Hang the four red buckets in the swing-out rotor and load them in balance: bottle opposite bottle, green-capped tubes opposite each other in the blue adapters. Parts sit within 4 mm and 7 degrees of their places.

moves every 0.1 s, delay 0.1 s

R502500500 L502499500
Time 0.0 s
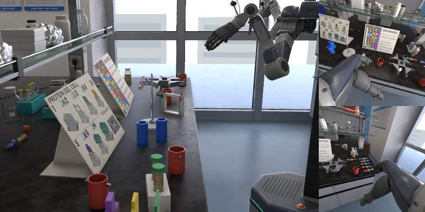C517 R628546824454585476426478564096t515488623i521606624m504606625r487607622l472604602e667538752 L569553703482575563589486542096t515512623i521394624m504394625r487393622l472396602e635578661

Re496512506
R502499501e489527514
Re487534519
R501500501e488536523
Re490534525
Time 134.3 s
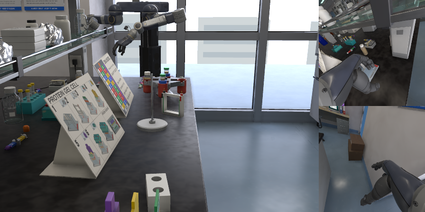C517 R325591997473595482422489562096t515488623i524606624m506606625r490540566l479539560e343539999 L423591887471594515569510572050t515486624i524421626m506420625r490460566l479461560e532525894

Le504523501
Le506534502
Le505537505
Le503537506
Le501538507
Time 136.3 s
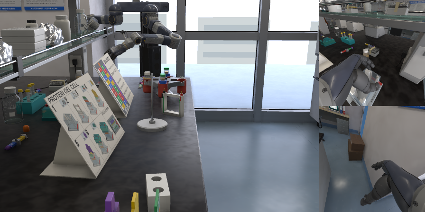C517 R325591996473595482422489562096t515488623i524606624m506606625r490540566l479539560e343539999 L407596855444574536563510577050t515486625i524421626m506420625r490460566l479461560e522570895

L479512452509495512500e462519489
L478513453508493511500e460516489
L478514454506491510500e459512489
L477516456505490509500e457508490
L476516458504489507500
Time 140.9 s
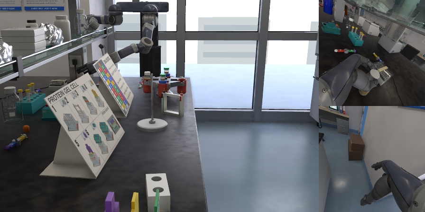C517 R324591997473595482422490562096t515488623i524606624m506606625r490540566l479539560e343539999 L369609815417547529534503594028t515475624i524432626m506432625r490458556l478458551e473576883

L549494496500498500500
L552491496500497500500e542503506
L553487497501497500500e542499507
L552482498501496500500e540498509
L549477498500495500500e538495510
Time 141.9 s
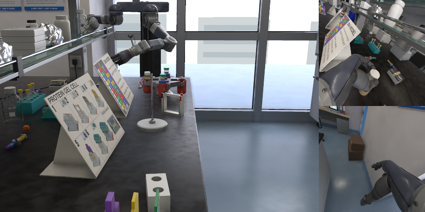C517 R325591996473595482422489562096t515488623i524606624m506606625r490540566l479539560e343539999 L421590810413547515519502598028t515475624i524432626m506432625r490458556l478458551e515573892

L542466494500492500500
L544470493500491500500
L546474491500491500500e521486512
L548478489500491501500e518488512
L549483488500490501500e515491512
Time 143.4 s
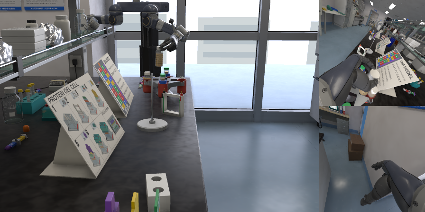C517 R325591996473595482422489562096t515488623i524606624m506606625r490540566l479539560e343540999 L501569786419547464461502592028t515475624i524432626m506432625r490458556l478458551e538559906

L548509486500488500500
L545516489500488500500
L539522493500489500500
L529522497499492499500e496507499
L519518500499494499500
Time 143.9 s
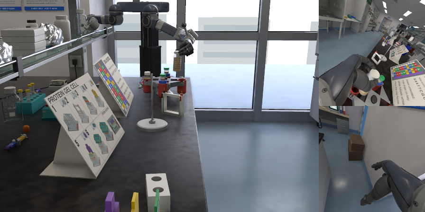C517 R325591996473595482422489562096t515488623i524606624m506606625r490540566l479539560e343540999 L527576778429547448442502581028t515475624i524432626m506432625r490458556l478458551e536561903

L511511501500496500500
hold
L501499501
hold
hold
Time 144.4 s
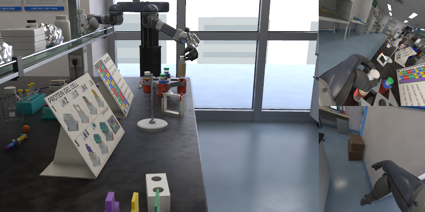C517 R325591996473595482422489562096t515488623i524606624m506606625r490540566l479539560e343539999 L532582777432547444437502578028t515475624i524432626m506432625r490458556l478458551e535563903

hold
L499498502
L498497503
hold
hold
hold
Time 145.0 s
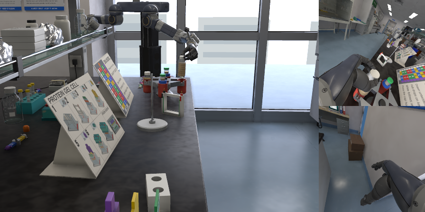C517 R325591996473595482422489562096t515488623i524606624m506606625r490540566l479539560e343539999 L532582777432547444437502578028t515475624i524432626m506432625r490458556l478458551e535563904

L499501499499500499500
L498503496499500497500
L497503496499500497500
L497502496499500497500
hold
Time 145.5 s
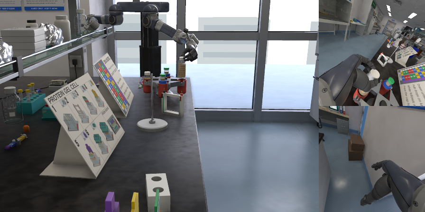C517 R325591996473595482422489562096t515488623i524606624m506606625r490540566l479539560e343539999 L531583776434549443437505578028t515475624i524432626m506432625r490458556l478458551e534563902

L500499501
hold
L500499502
hold
hold
L500504501
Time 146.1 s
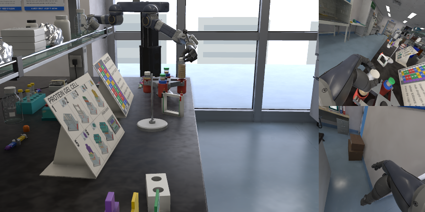C517 R325591996473595482422489562096t515488623i524606624m506606625r490540566l479539560e343539999 L531584775434549443437507578028t515475624i524432626m506432625r490458556l478458551e533564901

L501511502500500501500
L501515502
L501517501
L500521501
L499524502
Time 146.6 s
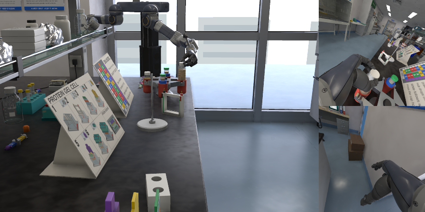C517 R325591996473595482422489562096t515488623i524606624m506606625r490540566l479539560e343539999 L531592775434549443437506578028t515475624i524432626m506432625r490458556l478458551e530567900

L500524502
L500521501
L500517501
L500512502t504467488i498518494m499516493
L500506502t501488497i500506498m500506498
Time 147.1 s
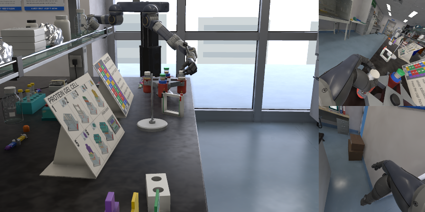C517 R325591996473595482422489562096t515488623i524606624m506606625r490540566l479539560e343539999 L531604775434549443437506578028t515475624i524432626m506432625r490458556l478458551e524572898

L500502502t500501500i500499500m500499500
L500500501t500502500i500498500m500498500
L501498502t500503500i500497500m500496500
L504489505t500503500i500496500m500496500
L507480509t500508500i500492500m500492500r500500503l500500503e517496512
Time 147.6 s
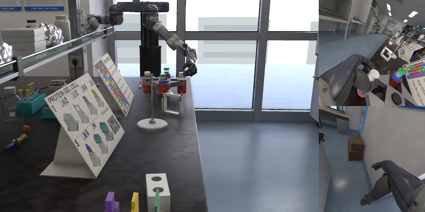C517 R325591996473595482422489562096t515488623i524606624m506606625r490540566l479539560e343539999 L531605775434549443437506578035t515479624i524429626m506429625r490458556l478458551e523572897

L507469514500503499500t500505500i500495500m500495500r500501504l500501503e523491517
L504460520500507498500r500502507l501502506e525488520
L494459525501511497500t500508500i500492500m500491500r500500504e524487520
L484462527502515496500t500513500i500486500m500486500r500500504l500500503e519487518
L481466526501516496500r500500502l500500502e515487513
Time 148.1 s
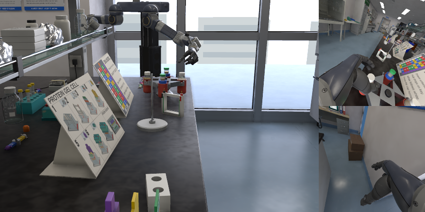C517 R325591997473595482423489562096t515488623i524606624m506606625r490540566l479539560e343539999 L531587785430552452448507585054t515488624i524419626m507419625r490459563l479460557e535568907

L482471524501515496500r500500502
L486478519501512497500r500500502
L491484513500508498500r500501501l501500501
L495491507r500501501
L498497503500502500500
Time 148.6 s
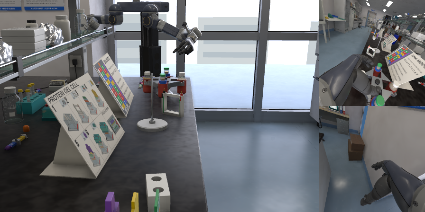C517 R325591996473595482422489562096t515488623i524606624m506606625r490540566l479539560e343539999 L523575795425557468467509594073t515497624i524409626m507409625r490459566l479460559e541562912

L500499501
hold
Ll500501500
hold
hold
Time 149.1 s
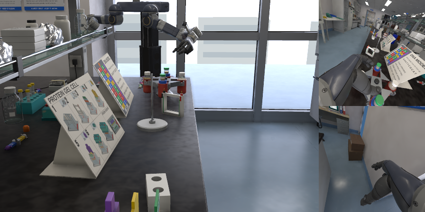C517 R325591996473595482422489562096t515488623i524606624m506606625r490540566l479539560e343539999 L523575795424557469468508594073t515497624i524409626m507409625r490460566l479461559e541562912

hold
hold
hold
hold
hold
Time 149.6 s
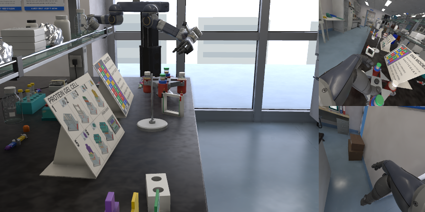C517 R325591996473595482422489562096t515488623i524606624m506606625r490540566l479539560e343539999 L523575795424557469468508594073t515497624i524409626m507409625r490460566l479461559e541562912

done
